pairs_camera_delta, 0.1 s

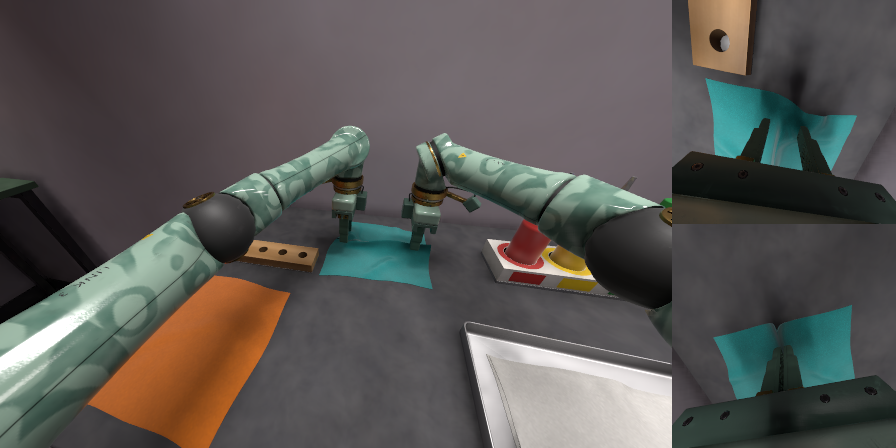R 192 48 544, 0 82 57, -23 55 -80, 2. L 25 21 575, -1 83 56, 23 -55 81, 39. Base. Camera 1234, 0 -82 -57

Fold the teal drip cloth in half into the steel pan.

R: position x=+0 y=+0 z=+0 rotation rx=-0.1 ry=+0.0 rz=+0.0 grip=-2 | L: position x=+1 y=+5 z=+7 rotation rx=+0.5 ry=-0.1 rz=+0.0 grip=-4 | base forward=+0 left=+0 turn_left=+0.0
